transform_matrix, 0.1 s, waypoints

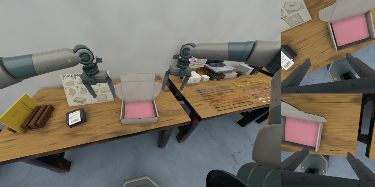R 605 -339 281, 0 11 -99, -8 -99 -11, 128. L 604 124 297, 2 -9 -100, -26 -96 9, 120. Base. Head -11 42. Camera 138 -17 704, 73 -14 -67, -19 -98 0
right matrix: 0.996 -0.084 0.000 0.605 -0.084 -0.990 0.115 -0.339 -0.010 -0.114 -0.993 0.281; gripper: 0.128
left matrix: 0.965 -0.260 0.015 0.604 -0.258 -0.962 -0.093 0.124 0.039 0.086 -0.996 0.297; gripper: 0.120
base: 0.000 0.000 0.000
head: -0.194 0.732

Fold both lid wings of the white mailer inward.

right matrix: 0.992 -0.121 0.020 0.674 -0.123 -0.981 0.152 -0.351 0.001 -0.153 -0.988 0.301
left matrix: 0.955 -0.295 0.028 0.655 -0.291 -0.950 -0.111 0.079 0.060 0.098 -0.993 0.305
head: -0.184 0.732
